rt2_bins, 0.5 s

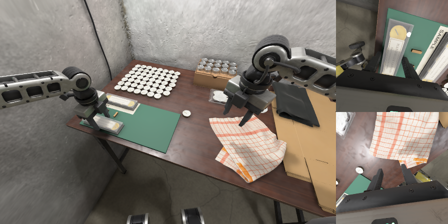R 378 -252 889, 0 0 -100, -85 -52 0, 50. L 491 232 782, 0 0 -100, 90 -43 0, 58. Base. Head -6 49. Camera 118 -8 1235, 66 -7 -75, -10 -100 0

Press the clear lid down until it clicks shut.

0 128 128 128 128 128 128 138 128 128 137 128 128 128 121 128 128 128 128 128
